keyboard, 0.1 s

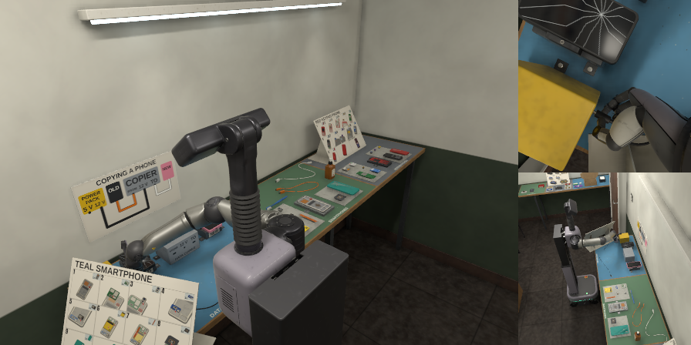R -538 879 893, -81 54 -25, 46 83 30, 0, tips 14 29 89, 16 46 91, 5 38 52, -8 37 47. Base. Camera 917, -2 44 90, 100 5 0

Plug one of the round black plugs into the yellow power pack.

> a1
